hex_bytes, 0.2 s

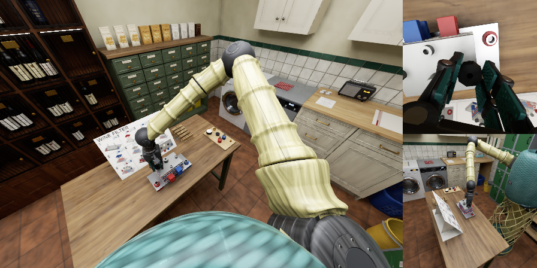R -250 661 419, 0 100 0, -95 0 -32, 31. Base. Camera 813, 0 70 71, 100 0 0

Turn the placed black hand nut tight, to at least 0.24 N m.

7FD8068077FE802952C7C800800800
